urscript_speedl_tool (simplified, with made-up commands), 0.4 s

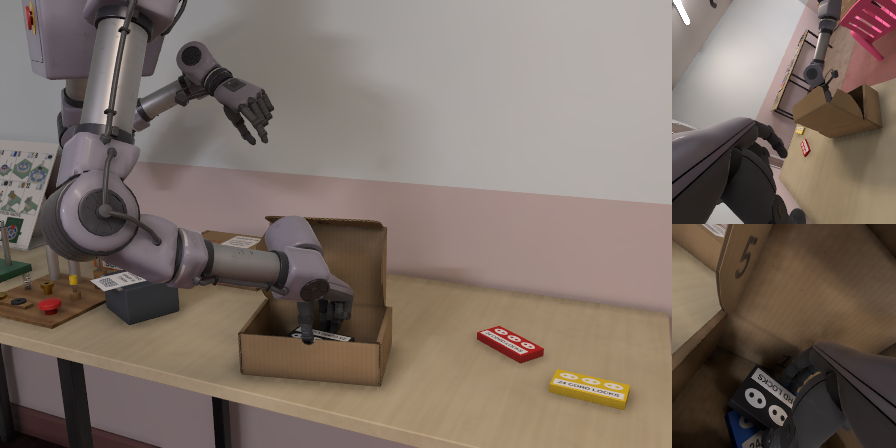R -34 491 1035, 0 100 0, 44 0 90, 49, tips 15 13 124, 23 77 126, 5 77 125, -12 43 56, -28 40 51. L -160 198 1364, 48 88 5, -52 23 83, 41, tips 15 -8 118, 24 -84 120, 5 -44 74, -11 -40 66, -27 -38 59. Base. Camera 533, 0 27 96, 100 1 0

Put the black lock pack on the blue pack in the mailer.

right: speedl(in_tool([0.001, 0.001, 0.014, 0.00, 0.00, 0.00]), a=5)
right: rq_move(163)
right: set_thumb([-0.001, -0.010, 0.000])
right: set_index([0.002, 0.005, 0.000])
right: set_middle([0.000, 0.005, 0.000])
right: set_ring([0.000, 0.000, 0.000])
right: set_little([0.000, 0.000, 0.000])
left: speedl(in_tool([0.000, 0.000, 0.000, 0.00, 0.00, 0.00]), a=5)
left: rq_move(148)
left: set_thumb([0.000, 0.000, 0.000])
left: set_index([0.000, 0.000, 0.000])
left: set_middle([0.000, 0.000, 0.000])
left: set_ring([0.000, 0.000, 0.000])
left: set_little([0.000, 0.000, 0.000])
set_base([0.000, 0.000, 0.000])
